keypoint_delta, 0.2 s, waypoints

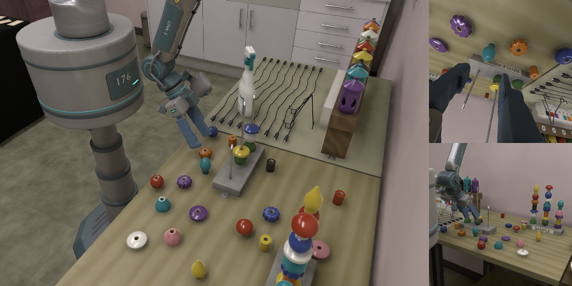R -27 608 808, 52 83 -20, 37 -1 93, 58. Base. Camera 731, 0 62 78, 100 0 0

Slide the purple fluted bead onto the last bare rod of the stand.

R457516477491500491502501486 B500500500
